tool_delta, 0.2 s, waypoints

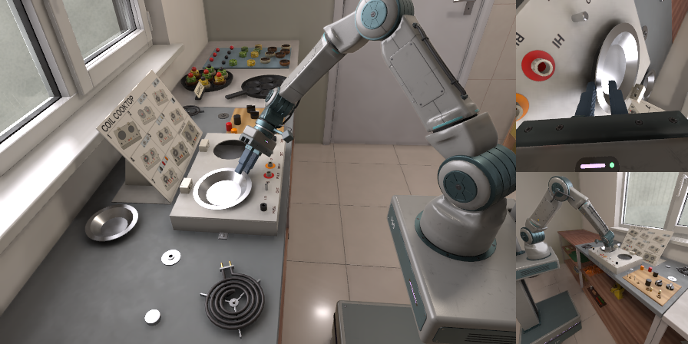R -72 588 784, -52 68 -51, -48 -73 -48, 19. Base. Camera 668, -3 60 80, 100 4 0

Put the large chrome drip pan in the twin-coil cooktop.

R500498497503500500504
